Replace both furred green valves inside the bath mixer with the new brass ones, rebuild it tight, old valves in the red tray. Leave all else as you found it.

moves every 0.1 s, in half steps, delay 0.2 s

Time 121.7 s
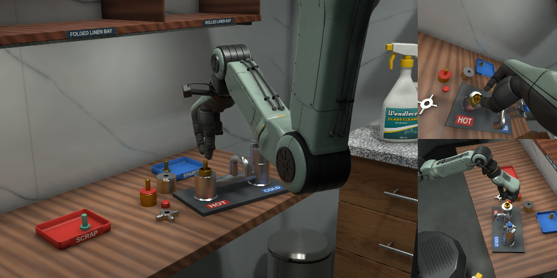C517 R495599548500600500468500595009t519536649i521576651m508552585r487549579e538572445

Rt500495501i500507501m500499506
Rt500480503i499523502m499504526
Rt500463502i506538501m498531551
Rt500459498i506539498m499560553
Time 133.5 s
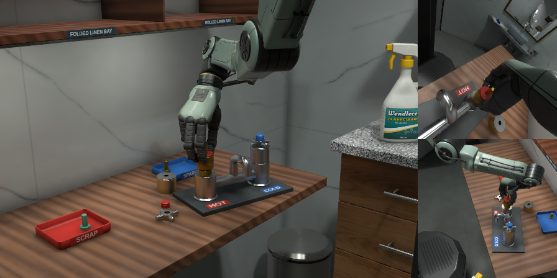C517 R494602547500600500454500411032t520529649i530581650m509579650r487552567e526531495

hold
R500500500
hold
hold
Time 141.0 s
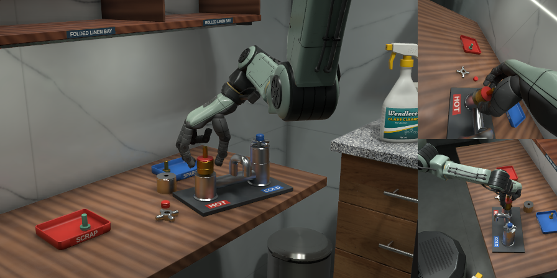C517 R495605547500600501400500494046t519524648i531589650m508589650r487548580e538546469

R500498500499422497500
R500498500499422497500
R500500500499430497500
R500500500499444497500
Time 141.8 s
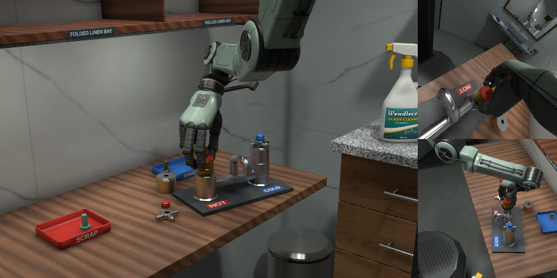C517 R495605547500600500454500411046t519524648i531589650m508589650r487548580e526530495

hold
Rt500502500i500498500m500498500
Rt500505500i500496500m500495500
R501500498500502500500i500496500
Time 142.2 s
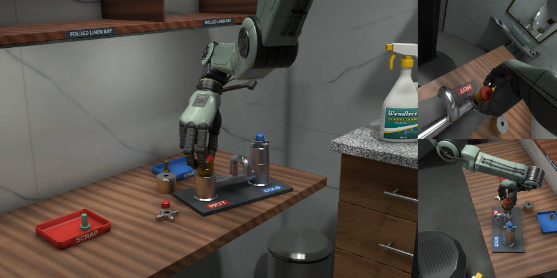C517 R495605547500600500456500410046t519524648i531589650m508589650r487548580e526529496

Rt500504500i500496500m500495500
Rt500499500i500496500m500495500
Ri500496500m500495500
R500500500500502500500i500496500m501500500
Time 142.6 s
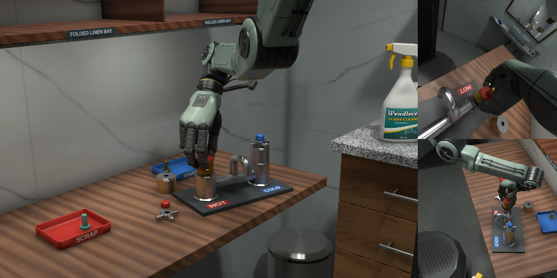C517 R495605547500600500455500411037t519527649i531584650m508583650r487548580e526530496

R500500500500506500500i500496500m500501500
R500500500500520500500i500501500m500499500
R500500500500538500500t502519496i499492498m499490497r500500498
R500500500502558501500t503532491i498485496m499484494r500500496
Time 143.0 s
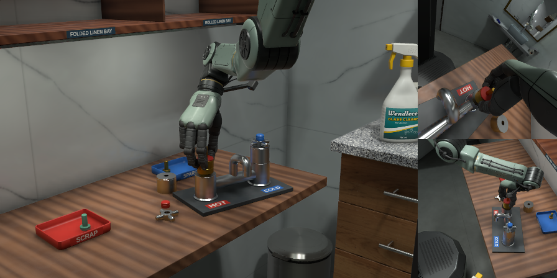C517 R495605547500600500451500413036t519526649i531580650m508582650r487548580e526530496

R502500501502572501500t503528492i498487496m500487495
R500500500500576500500t503531490i498484495m500485494r500500496
R500500500500578500500t504536488i497481494m499482493r500500497
R501500498502578501500t505541484i497479493m499480491r500500497
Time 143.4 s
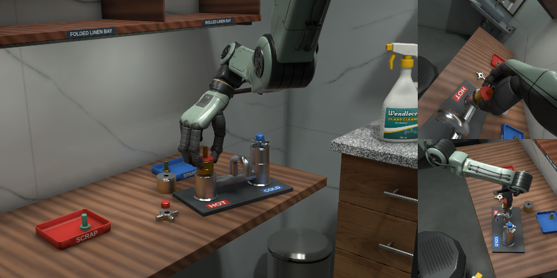C517 R495605547500600500417500444031t519530648i531580650m508580650r487548576e532537487

R501500498502578501500t506545481i497477492m499477490r500501497
R500500500500578500500t507549477i497474490m499476488r500501497
R500500500500576500500m499475488r500501497
R499500497503574499500t507548478r500501497
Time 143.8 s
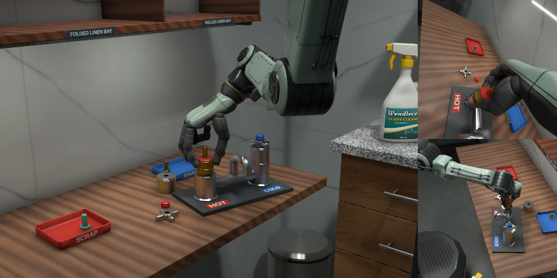C517 R495605547500600499400500501030t519530648i532580650m508579649r487549572e538546470

R498500499503572499500
R498500499501566498500
R500500500501562498500r500502499
R500500500501558498500
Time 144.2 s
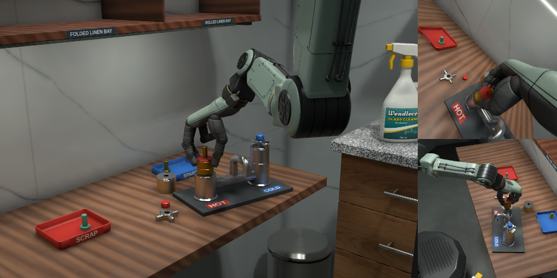C517 R495605547500600500416500554029t519531648i533579649m507579649r487550568e539551452

R498500499501554498500
R500500500502552501500
R500498500502552501500
R500498500501552498500
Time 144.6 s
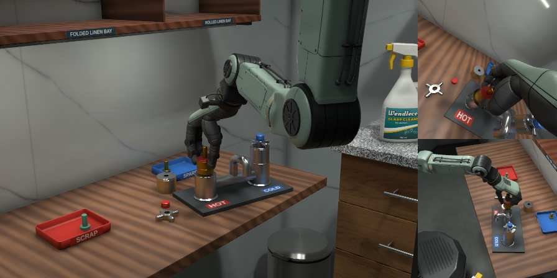C517 R495605547500600500447500585029t519531648i533579649m507579649r487552568e540552443

R498500499501552498500
R500498500500552500500
R500498500500552500500
R500500500500554500500
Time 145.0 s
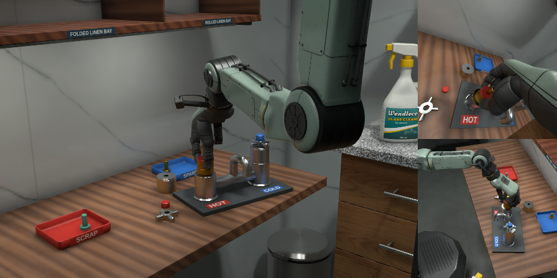C517 R495605547500600500485500599029t519531648i533579649m507579649r487552568e540552440

R500500500500558500500
R500500500498562499500
R500500500498568499500
R500500500500572500500
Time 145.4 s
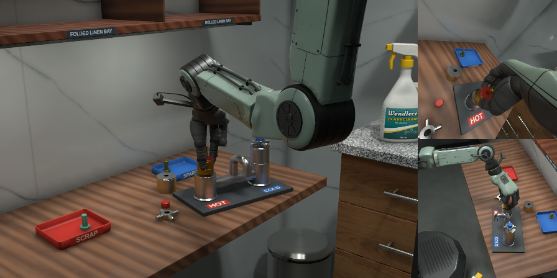C517 R495605547500600501527500596029t519531648i533579649m507579649r487552568e538552443

R500500500500576500500
R500500500498578499500
R500500500498574499500
R500498500498558499500
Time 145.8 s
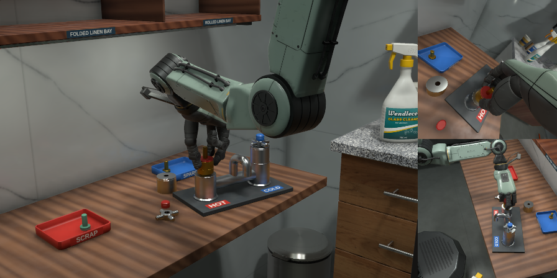C517 R495606547500600501575500566029t520531648i533579649m507579649r487552568e529550453

R500498500499540502500
R502498501499522502500
hold
hold
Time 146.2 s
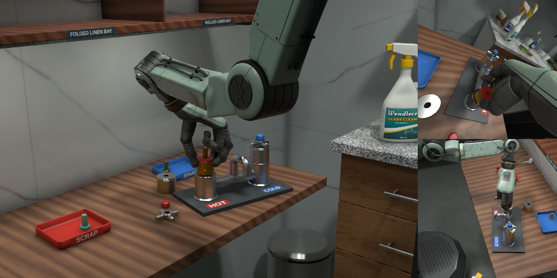C517 R495606547500600500595500532029t519531648i533579649m507579649r487552568e520545464

R500498500500498500500t504535487i495481494m500482493
Rt501511498i498494499m500494499
R500500500500498500500t500499500i501500500m501500500
R501500498i501500500m500500499
R500500500500498500500t500500499i501501499m500501499
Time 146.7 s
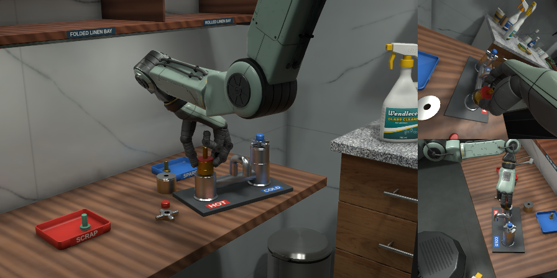C517 R495605547500600500595500532030t519530648i532580650m507580650r487552568e519545465

R500500500500494500500
R500500500500480500500t500498500i500503500m500503500
R500500500500460500500t500494500i499507500m500508500r500498504
R501500498500442500500t500493500i498508500m501510500r500499506
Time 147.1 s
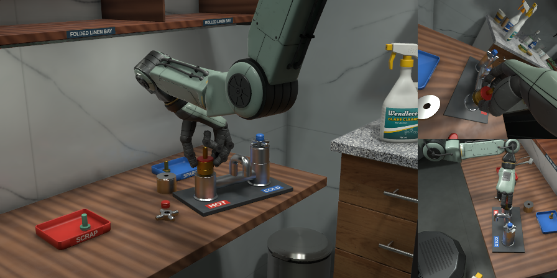C517 R495605547500600500594500534035t520528648i533581649m507581649r487552568e520545464

R501500498500430500500t500497500i498505500m501506500r500499506
R501500498500424500500t500500501m501500501r500499506
R500500500502422501500i499500501r500498505
R500500500502426501500r500498505
